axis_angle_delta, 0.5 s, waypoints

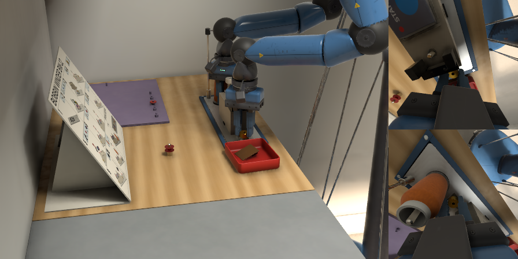R 399 39 856, 0 0 -100, -99 -14 0, 25. L 247 219 857, 0 -1 -100, -99 -14 0, 23. Base. Camera -351 1471 1480, 47 -78 -41, -86 -51 -3

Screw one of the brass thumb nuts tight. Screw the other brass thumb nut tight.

right position: 0.0 0.0 0.1; rotation: 0.00 0.00 1.00 14.3; gripper: 4.0
left position: 0.0 0.0 0.0; rotation: 0.00 0.00 1.00 14.2; gripper: 3.3
base: 0.0 0.0 0.0
